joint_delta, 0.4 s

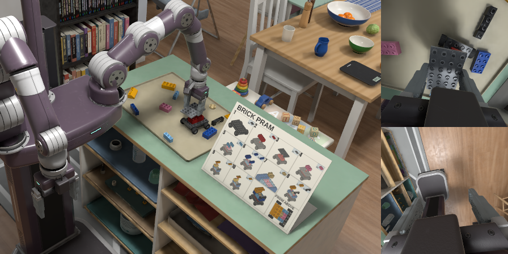R joints 1 2 22 121 -2 35 0, 349 -219 267, 0 0 -100, 0 -100 0, 94. L joints 84 58 0 100 -1 24 12, 100 584 94, -1 -2 -100, 99 10 -1, 63. Torso joints 780. Base. Camera 1178 -671 1283, -51 60 -61, 70 71 11

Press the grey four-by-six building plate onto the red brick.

L480535493450504520394490 B500500500
